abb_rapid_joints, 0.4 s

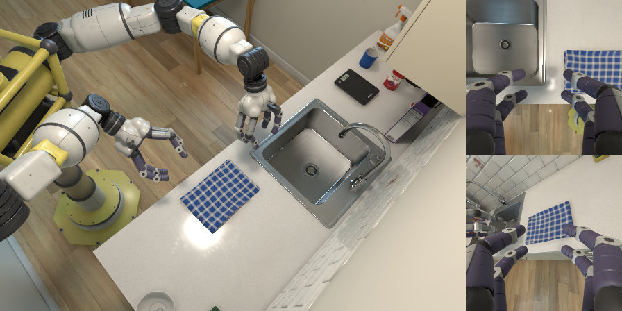R joints 124 6 -109 120 -117 86 69, 666 34 1103, 82 -4 -58, -40 -77 -50, 89, tips 30 -57 235, 29 58 235, -29 57 235, -29 -57 235. L joints 104 30 -91 64 99 -80 94, 965 281 1100, 28 -20 -94, -50 -86 3, 90, tips 30 58 235, 29 -57 235, -29 -57 234, -29 58 235. Torso joints 605. Camera 961 -421 2160, -6 47 -88, 96 28 8
T_ROB_R: MoveAbsJ [124.5,5.9,-108.6,120.1,-116.7,85.6,68.7], vmax, fine, tool0;
T_ROB_R: g_MoveTo 89.3;
T_ROB_R: Set_thumb [29.7,-57.2,234.6];
T_ROB_R: Set_index [29.5,57.7,234.7];
T_ROB_R: Set_middle [-29.5,57.5,234.7];
T_ROB_R: Set_ring [-29.5,-57.2,234.7];
T_ROB_L: MoveAbsJ [103.5,30.0,-91.3,63.7,98.5,-79.8,94.3], vmax, fine, tool0;
T_ROB_L: g_MoveTo 89.6;
T_ROB_L: Set_thumb [29.8,57.7,234.8];
T_ROB_L: Set_index [29.5,-57.4,234.8];
T_ROB_L: Set_middle [-29.5,-57.5,234.3];
T_ROB_L: Set_ring [-29.5,57.7,234.5];
Set_torso [604.7];

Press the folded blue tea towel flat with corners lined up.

Stop;
